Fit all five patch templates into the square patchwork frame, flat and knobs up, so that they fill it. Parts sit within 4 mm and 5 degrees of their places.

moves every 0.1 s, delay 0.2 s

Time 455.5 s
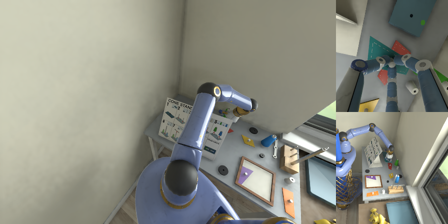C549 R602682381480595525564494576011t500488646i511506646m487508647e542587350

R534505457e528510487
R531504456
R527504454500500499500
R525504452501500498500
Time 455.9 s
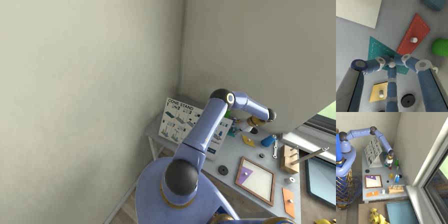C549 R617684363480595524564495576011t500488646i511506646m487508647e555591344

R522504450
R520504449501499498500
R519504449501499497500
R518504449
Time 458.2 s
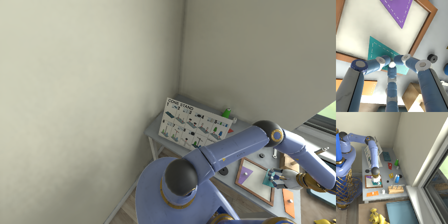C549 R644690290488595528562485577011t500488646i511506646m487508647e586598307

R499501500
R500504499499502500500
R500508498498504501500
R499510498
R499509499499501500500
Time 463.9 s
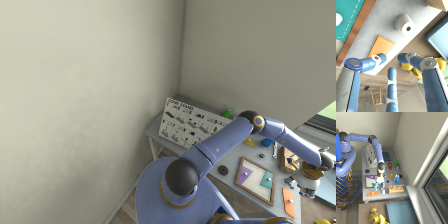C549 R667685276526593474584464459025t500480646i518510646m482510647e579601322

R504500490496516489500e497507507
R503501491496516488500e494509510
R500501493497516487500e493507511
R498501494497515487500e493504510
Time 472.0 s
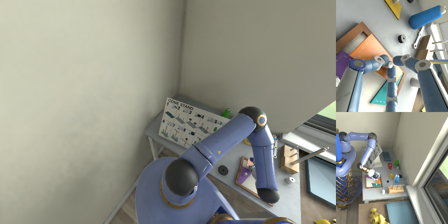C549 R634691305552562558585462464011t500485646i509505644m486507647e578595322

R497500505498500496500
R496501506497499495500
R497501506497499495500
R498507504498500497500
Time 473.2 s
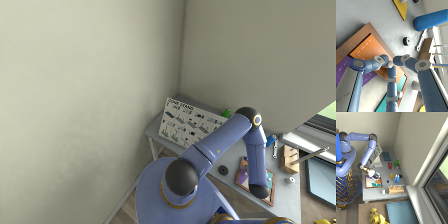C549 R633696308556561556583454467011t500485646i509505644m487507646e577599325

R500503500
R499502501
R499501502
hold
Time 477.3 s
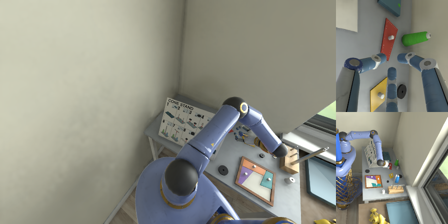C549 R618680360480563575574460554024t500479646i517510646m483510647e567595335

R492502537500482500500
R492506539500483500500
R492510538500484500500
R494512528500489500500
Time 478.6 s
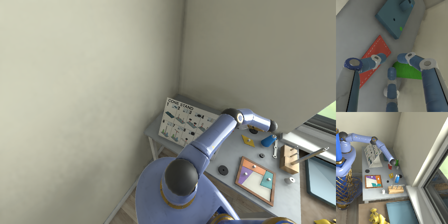C549 R612686385450564559546462580024t500479646i517510646m483510647e570612336

R494500503 B493498500
R493500505 B491497500
R492500507 B490497500
R490499506 B489497500
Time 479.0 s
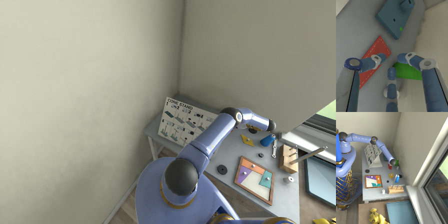C549 R610686387450564559546462580024t500479646i517510646m483510647e569612337

R489499507 B488496500
R489500508 B487496500
R488500508 B486496500
R486500508 B484495500
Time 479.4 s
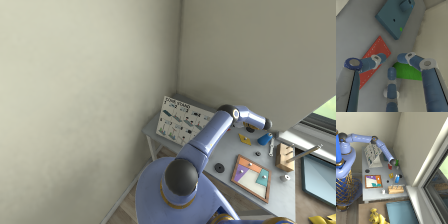C549 R606686389450564559546461580024t500479646i517510646m483510647e566610340

R486500509 B484495500
R487500509 B484495500
R486499510 B484495500
R486499509 B484495500
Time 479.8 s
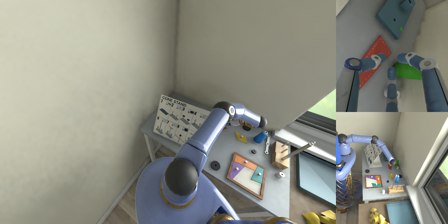C549 R601686393450563559546461580024t500479646i517510646m483510647e561608343

R487500509 B484495500
R486500509 B485495501
R488500508 B485496501
R488499508 B486496500
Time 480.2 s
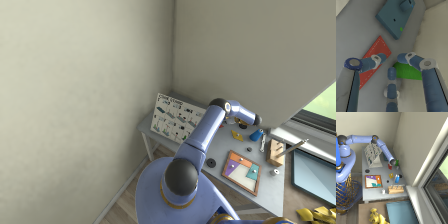C549 R595686397450564559546461580024t500479646i517510646m483510647e557606346

R488499507 B487496500
R490500507 B488496500
R490501507 B489497500
R493500505 B491497500
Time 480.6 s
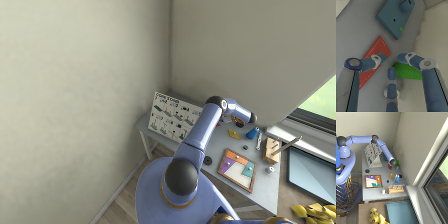C549 R590686401450563559546461580024t500479646i517510646m483510647e553604349

R493500504 B492498500
R494500504 B493498500
R496499502 B495498500
hold
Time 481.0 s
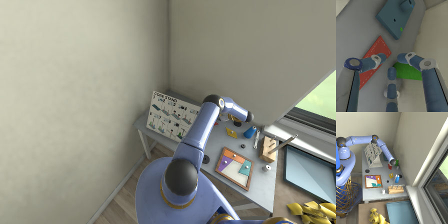C549 R587686403450564559546461580024t500479646i517510646m483510647e551604350

R499500501
hold
hold
R500501500
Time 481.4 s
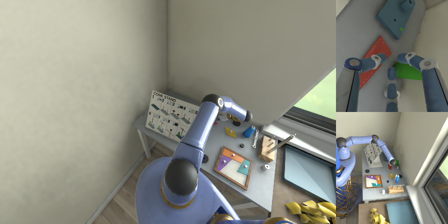C549 R586686404450563559546461580024t500479646i517510646m483510647e550603350

R499510501500498500500
R498519503500495500500
R498524504500494500500
R497523503500495500500
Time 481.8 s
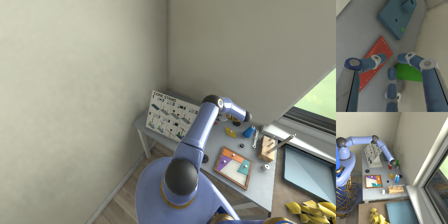C549 R586689404449564558544461581024t500479646i517510646m483510647e550605351

R497519502500497500500
R498514502e506506496
R499509502e506501496
R500505501e505500497
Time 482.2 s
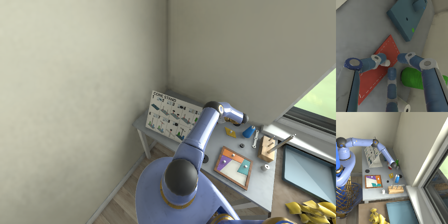C549 R584698405445564554539462584024t500479646i517510646m483510647e553614349

R500502500
hold
hold
hold
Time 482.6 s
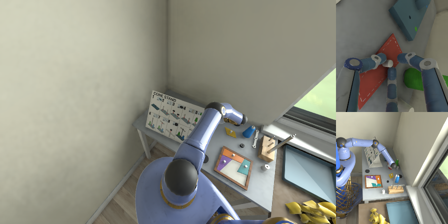C549 R584700406445564554539461584024t500479646i517510646m483510647e556614348

hold
hold
R500500499
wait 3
Rt500505500i496498500m504498500
Rt500510500i492495500
Rt500507500i494497500m504497500
Rt500505500i496498500m504497500
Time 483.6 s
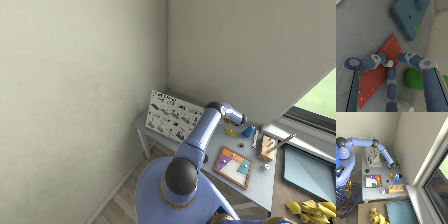C549 R584700405445564554539461584023t500480646i517510646m483510647e555614348

Rt500501499i499499499m503498499
Rt500505497i495497497m507496496
Rt500506496i494496496m508495495
Rt500507497i494497497m507494496
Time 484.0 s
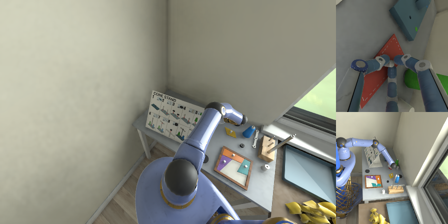C549 R584700405445564554539461584013t500486647i511506646m486509647e555614348

Ri497498499
hold
R500498500m506493496
R500496500
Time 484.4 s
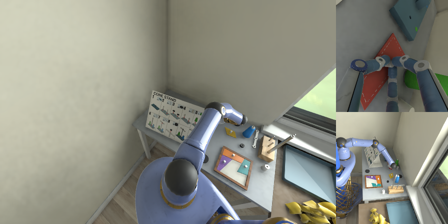C549 R584700405445564554539462584008t500487646i507504644m488509646e555614348

R500492500t500505498i499500500m505493497
R500488499
R500485499
R500485500i499499499
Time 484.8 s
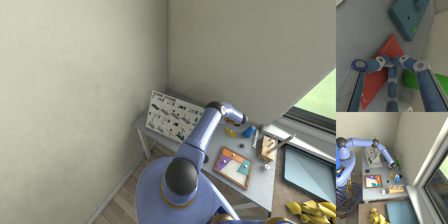C549 R584698405445564555539461584008t500487646i507504644m487508647e555613348

R500489500
hold
hold
Rt500506497m506493496
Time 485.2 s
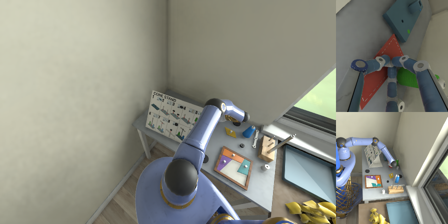C549 R584693405446564555539461584008t500487647i507504644m487508647e554609349

hold
R500500498500501500500
R501500495500504500500t500505498i500499500m505494496
R504499490500508500500i501500500
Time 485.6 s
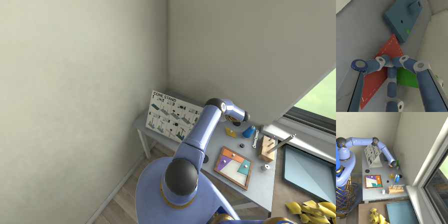C549 R584692405445564555539461584008t500487646i507504644m487508647e554608349

R507498484500513499500t500504498m505494497
R508497479500517499500m504494497
R508497477500519499500
R509498476499519500500i499500500m504495498e489486503
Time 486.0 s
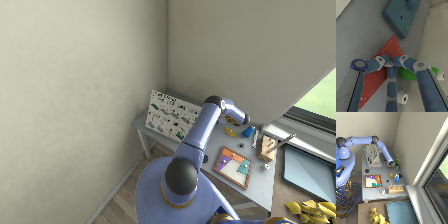C549 R586692401452564561548461579009t500487647i507504644m487508646e552604349

R509498477499519500500e486490505
R509498478500519499500
R508498478500519499500
R508497477499519499500
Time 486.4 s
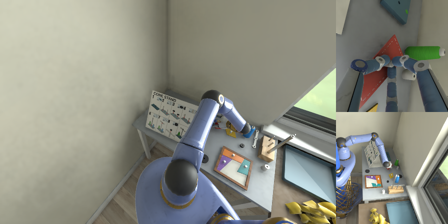C549 R590691392472564572568460562009t500487647i507504644m486508647e548597350

R507496478499519499500
R507496479499519499500e487491503
R507496479499519499500e480497508
R506497479499519498500e483497506
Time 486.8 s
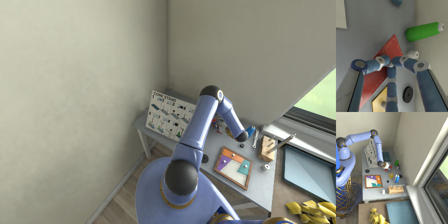C549 R594690382494564577582459540009t500487646i507504644m486508647e545590349

R506496480500519498500e487493502
R507496480500519498500e489490500
R506496481499519499500e488490500
R506496480499519499500e487490501
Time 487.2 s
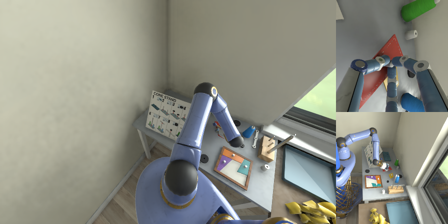C549 R598688373517564575589457517009t500487646i507504644m486508647e538588352

R506496480499520498500e486491501
R507497481499520498500e485492501
R506498481499519498500e485494502
R507498480499519498500e485496502
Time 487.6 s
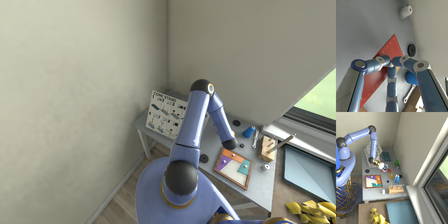C549 R601686365538564567589455492009t500487646i507504644m486508647e533584352

R508498479499520499500e486497502
R508499477499520499500m505496497
R508499477499519498500
R507499476499520498500
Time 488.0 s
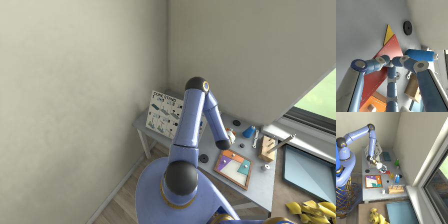C549 R605685356557563553582453468009t500487646i507504644m486508647e528582352

R507499476499520498500
R507499475498520498500e485503504
R506498474499519498500e486505504
R505498473499519498500e486505504
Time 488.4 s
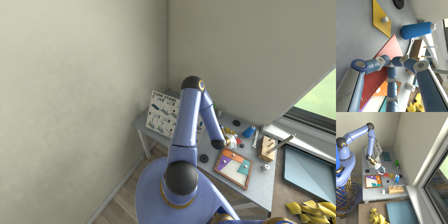C549 R608684345571562534569451446009t500487646i507504644m487508647e524581353

R504498472499520498500e487505504
R503498471499520498500e487505504
R502497470499520499500e488506503
R500498470500520499500
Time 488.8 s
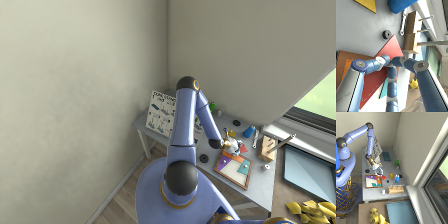C549 R610683333579560513550450430009t500487646i507504644m487508647e519583355

R497498470500520498500
R495499468499520498500e490510504
R495500465499519498500
R494502466500519498500
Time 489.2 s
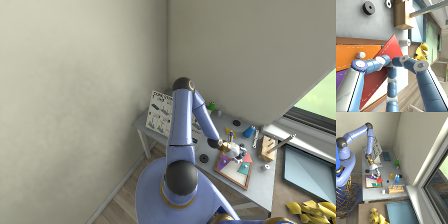C549 R610682319580559490527449418009t500487646i507504644m487508647e514585356

R492504471501520498500
R488507479503518499500
R483512485504514499500
R483514488504510499500
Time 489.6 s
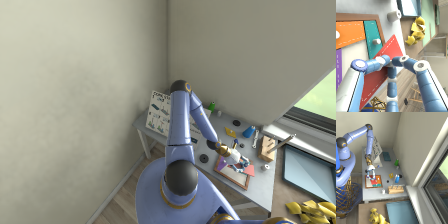C549 R606683305576557469502450414009t500487646i507504644m487508647e512590358

R486513490503506499500
R492510493
R497505496
R499501499500501501500
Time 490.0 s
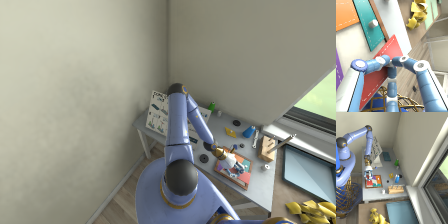C549 R600688299571558461488455412009t500487646i507504644m487508647e510595359

hold
hold
hold
R501504502501499499500
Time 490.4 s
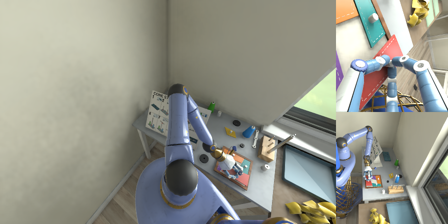C549 R599690298571559460487455412009t500487646i507504644m487508647e510595359

R501508504502499498500
R501510503
R501509501
R500507500
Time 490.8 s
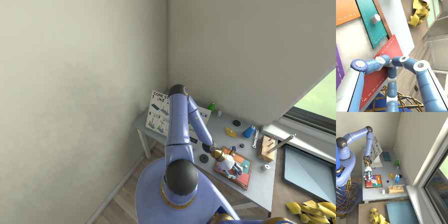C549 R599691299572558462487457411009t500487646i507504644m487508647e511597360

R500505500
R500504500
R500504500
R500504500
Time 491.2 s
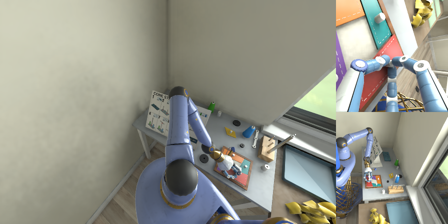C549 R600695299572558462487457411009t500487646i507504644m487508647e512600360

R499504500
R500503500
R500502500
R500501499
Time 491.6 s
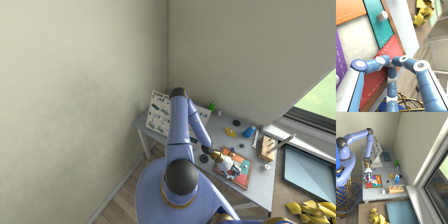C549 R599697299572558462487457411009t500487646i507504644m487508647e512602361

R500500498
hold
R500500499
hold
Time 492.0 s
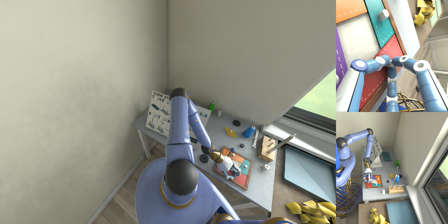C549 R600697299572558462488457411009t500487646i507504644m487508647e513602361

hold
Rt500502500m502498499
Rt500501500m500500501
Rt500499500i501501500m499501500
Rt500498499i502501500m498501500
Rt500498499i503502500m498501499
Rt500497500m497501500
Rt500494500i507504501m497502500
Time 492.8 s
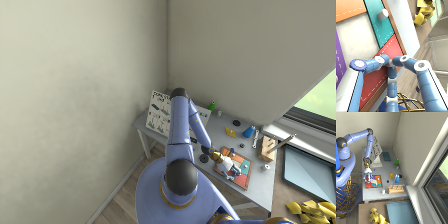C549 R599697299572558462488457411012t500485647i508505644m485509647e513602361

Rt500495500i507504502m498501500
Rt500497500i506503502
Ri504502501
hold
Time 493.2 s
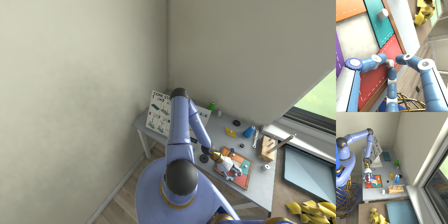C549 R600697299572558462488457411022t500480646i515509646m483510647e513602361

hold
R501496500e498497500
R501490502e497492498
R502479509501497501500e495477495
R505471518501493501500
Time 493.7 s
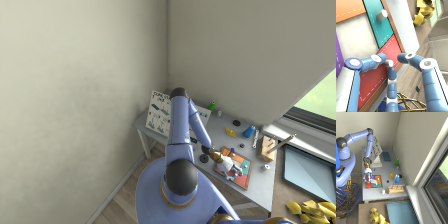C549 R600696299572558462488457411025t500479646i517510646m483510646e513602361

R509474532502487502500
R512482544502483503500
R513489548502482504500
R512492547501481504500
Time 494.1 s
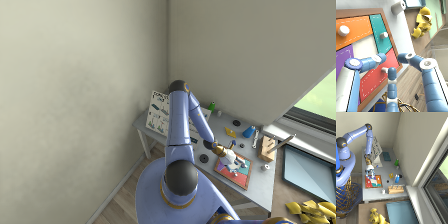C549 R602686309575561473501459409025t500479646i517510646m483510646e511589358

R512495544502480504500
R511497542502480504500
R511498543501480504500
R511499543501480504500
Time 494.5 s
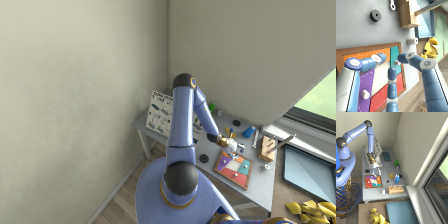C549 R608683329575566494527461412025t500479647i517510646m483510646e515578353

R511501542501480505500e525488488
R512501543501480505500e521495492
R512503545500480504500e518500496
R512506546500480504500e518507500
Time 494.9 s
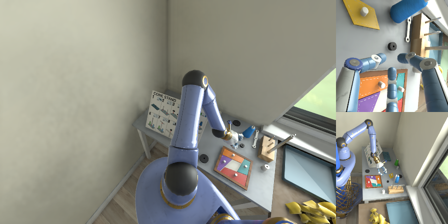C549 R613683347570570515553463424025t500479647i517510646m483510646e524572348

R513511547500481505500e517514504
R512516544500484505500e517519506
R508517531500488503500e512520507
R504515516500493502500e505519508
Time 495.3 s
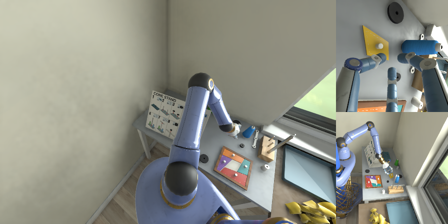C549 R618687367559574531574466442025t500479647i517510646m483510646e530575348

R501509506500497501500
R500504502
hold
hold
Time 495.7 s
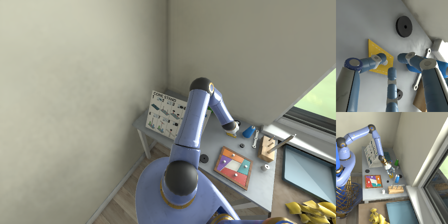C549 R620691373555576536579467449025t500479647i517510646m483510646e533582351

R502507498e500510504
R504514496e499519508
R503515498e499519508
R502512500e500514506
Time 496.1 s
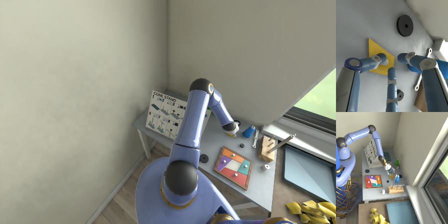C549 R620693373555576536579467449025t500479647i517510646m483510646e533583352

R500509500e500510504
R500507500e501507502
Re500504501
hold
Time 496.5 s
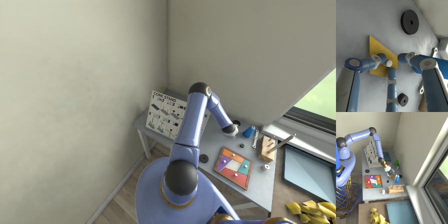C549 R621698373555576536579467449025t500479647i517510646m483510646e533590354

hold
Rt500502500i498499500m502499500
Rt500508500i494496500m507496500
Rt500501499i499499499m502499499
Rt500505498i494496497m506496497
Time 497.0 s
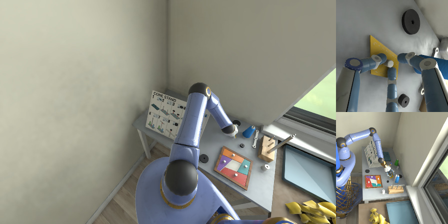C549 R621699373555575536579467449023t500481646i517510646m483510646e533590354

Rt500506497i492496496m508495496
Rt500506498
Ri496498499
hold
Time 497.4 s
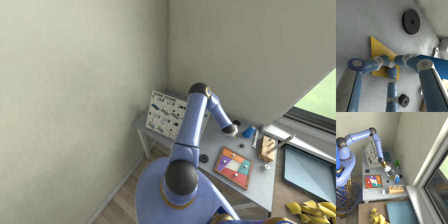C549 R621699373555575536579467449011t500485645i510506644m489508645e533591354

Rt500503499i500500501m503497498
R500497500
R500494500i499500500
R500489500t500503499m502496498
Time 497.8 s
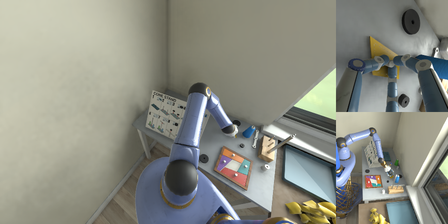C549 R621699373555575536579467449011t500485646i510506645m489508646e533591354

R500486500e495490498
R500485500e493492499
R500487500e494493499
R500492500e497496499
